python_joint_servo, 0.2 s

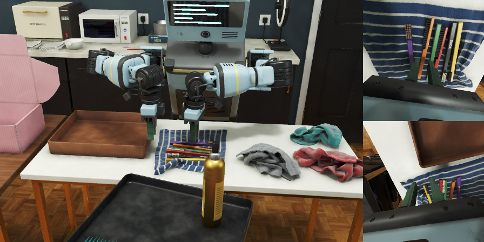R joints 145 30 -99 85 106 -92 -37, 584 -165 904, 1 1 -100, -100 0 -1, 31. L joints 142 9 -98 90 105 -85 -23, 497 -21 857, 0 1 -100, 98 -21 0, 20. Torso joints 261. Base. Camera 1674 38 1477, -90 -8 -43, -9 100 1
right.servo_j([2.524, 0.532, -1.721, 1.478, 1.842, -1.603, -0.640])
right.gripper.move(0.031)
left.servo_j([2.472, 0.154, -1.706, 1.567, 1.839, -1.488, -0.401])
left.gripper.move(0.020)
torso.move(0.261)
base.move(0.000, 0.000, 0.000)

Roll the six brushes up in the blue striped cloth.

left.servo_j([2.453, 0.134, -1.725, 1.562, 1.820, -1.462, -0.373])
left.gripper.move(0.019)
